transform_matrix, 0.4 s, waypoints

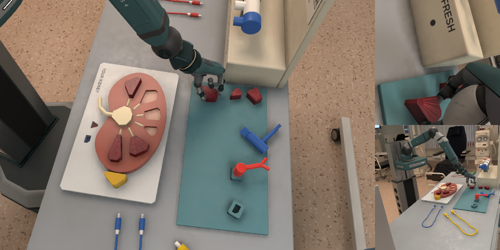R 664 235 881, 29 -25 -92, 66 75 0, 19, tips 15 23 124, 15 70 125, 6 44 64. Camera 779 -253 1664, -15 42 -90, 90 44 5
matrix: -0.695 0.658 0.290 0.664 0.607 0.753 -0.253 0.235 -0.385 0.000 -0.923 0.881; gripper: 0.019; thumb: 0.015 0.023 0.124; index: 0.015 0.070 0.125; middle: 0.006 0.044 0.064

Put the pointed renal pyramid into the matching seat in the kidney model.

matrix: -0.696 0.659 0.286 0.665 0.609 0.753 -0.252 0.235 -0.381 -0.001 -0.925 0.883; gripper: 0.023; thumb: 0.015 0.020 0.124; index: 0.015 0.074 0.125; middle: 0.006 0.044 0.063
